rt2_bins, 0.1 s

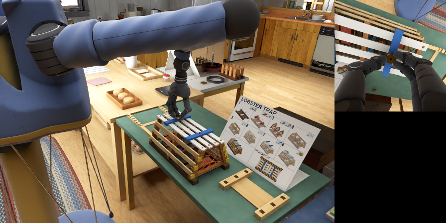R 599 -99 981, -1 3 -100, -41 91 3, 16, tips 0 -21 176, 15 18 177, -15 18 178. Camera 96 -1127 1575, 35 82 -45, 92 -39 1

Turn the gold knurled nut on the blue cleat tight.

0 128 128 128 128 128 92 253 128 127 128 128 128 128 128 129 128
